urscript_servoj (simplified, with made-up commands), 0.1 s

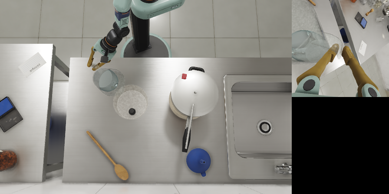R joints 49 36 127 36 -35 -41, 264 -347 181, 20 -74 -64, -78 -52 36, 9. Torso joints 901. Camera 671 -248 1220, -18 6 -98, 37 93 -1
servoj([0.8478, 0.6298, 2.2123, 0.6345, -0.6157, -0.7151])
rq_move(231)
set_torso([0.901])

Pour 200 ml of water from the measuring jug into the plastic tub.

servoj([0.7910, 0.6039, 2.2033, 0.7793, -0.6281, -0.8459])
rq_move(255)
